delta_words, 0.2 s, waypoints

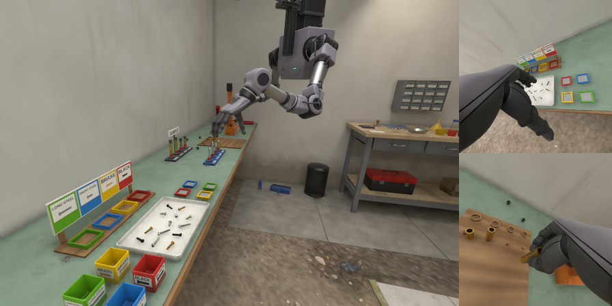R -28 316 1789, 0 100 1, -85 0 52, 11, tips 15 34 124, 22 60 125, 5 59 125, -12 43 56, -28 40 51. L 4 181 816, 0 100 0, 95 0 32, 96, tips 15 12 123, 26 -105 124, 5 -106 125, -16 -106 122, -40 -102 103. Base. Camera 464, 1 31 95, 100 -2 0

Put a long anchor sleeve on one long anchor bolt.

R right 0 close 11t501512497i500494499m500495498r500500500l500500500 L right 0 B493492516
